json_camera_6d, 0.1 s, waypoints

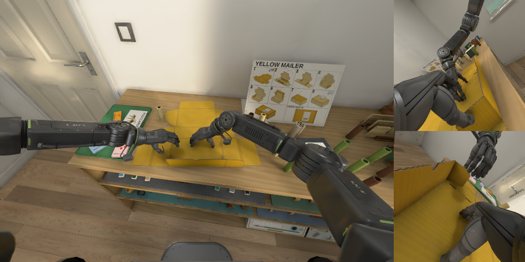R 26 69 698, -3 65 76, -100 -9 4, 81, tips 13 -10 102, 18 89 104, 4 90 106, -11 90 102, -24 88 86. L -110 69 602, 37 53 76, -89 44 12, 57, tips 13 -3 104, 18 -73 105, 3 -73 105, -10 -73 102, -23 -74 92. Base. Head 0 49. Camera 583, 0 -66 -75
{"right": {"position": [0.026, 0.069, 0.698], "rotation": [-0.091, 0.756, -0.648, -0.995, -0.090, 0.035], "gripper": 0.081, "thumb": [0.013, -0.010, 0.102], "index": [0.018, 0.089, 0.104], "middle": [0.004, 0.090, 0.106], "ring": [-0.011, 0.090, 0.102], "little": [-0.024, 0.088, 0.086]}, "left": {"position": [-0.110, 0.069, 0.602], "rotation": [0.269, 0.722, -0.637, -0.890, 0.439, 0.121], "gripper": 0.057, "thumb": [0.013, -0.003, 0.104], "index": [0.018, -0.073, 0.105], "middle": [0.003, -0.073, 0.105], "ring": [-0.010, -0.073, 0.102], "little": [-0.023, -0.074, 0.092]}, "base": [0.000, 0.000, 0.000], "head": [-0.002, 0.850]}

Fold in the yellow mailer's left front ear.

{"right": {"position": [0.026, 0.078, 0.708], "rotation": [-0.092, 0.747, -0.658, -0.996, -0.068, 0.062], "gripper": 0.072, "thumb": [0.013, -0.006, 0.103], "index": [0.018, 0.089, 0.104], "middle": [0.002, 0.088, 0.108], "ring": [-0.011, 0.090, 0.102], "little": [-0.024, 0.088, 0.086]}, "left": {"position": [-0.091, 0.073, 0.600], "rotation": [0.172, 0.740, -0.650, -0.915, 0.365, 0.174], "gripper": 0.055, "thumb": [0.012, -0.006, 0.104], "index": [0.018, -0.073, 0.105], "middle": [0.003, -0.073, 0.105], "ring": [-0.010, -0.073, 0.102], "little": [-0.023, -0.075, 0.092]}, "base": [0.001, 0.001, 0.000], "head": [-0.003, 0.847]}
